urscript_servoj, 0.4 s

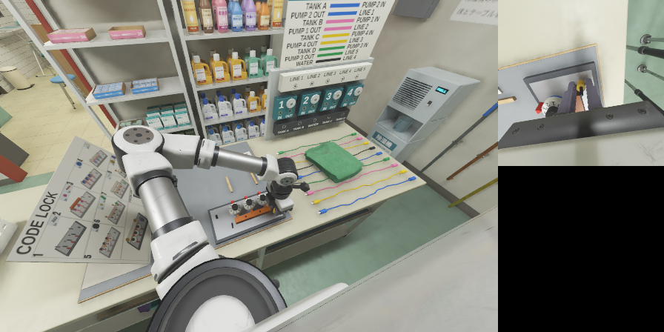R joints -21 102 105 132 91 71 -20, 501 -238 46, 0 0 -100, -100 0 0, 19. Torso joints 639. Base. Camera 244 -28 630, 64 -24 -73, -36 -93 0
servoj([-0.3644, 1.7820, 1.8270, 2.3054, 1.5811, 1.2409, -0.3484])
rq_move(212)
set_torso([0.639])
set_base([0.000, 0.000, 0.0000])

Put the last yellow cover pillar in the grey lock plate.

servoj([-0.3637, 1.7811, 1.8300, 2.3076, 1.5850, 1.2395, -0.3513])
rq_move(187)
